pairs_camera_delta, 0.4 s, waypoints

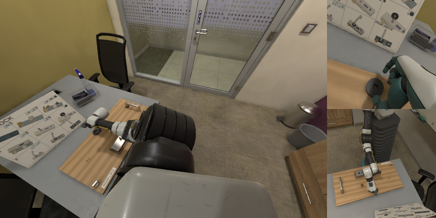R -510 154 835, -14 79 60, -86 -39 32, 38, tips 15 11 114, 15 83 115, 7 43 74, -10 40 66, -21 39 60. Base. Head -83 51. Camera 796, 0 -63 -78

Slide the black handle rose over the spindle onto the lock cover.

position x=+1 y=+22 z=+14 rotation rx=+0.2 ry=+0.0 rz=+0.3 grip=+1 thumb thumb_x=-1 thumb_y=+0 thumb_z=+1 index index_x=+0 index_y=+0 index_z=+0 middle middle_x=+0 middle_y=+0 middle_z=-1 ring ring_x=+0 ring_y=+0 ring_z=+0 little little_x=+0 little_y=+0 little_z=+0
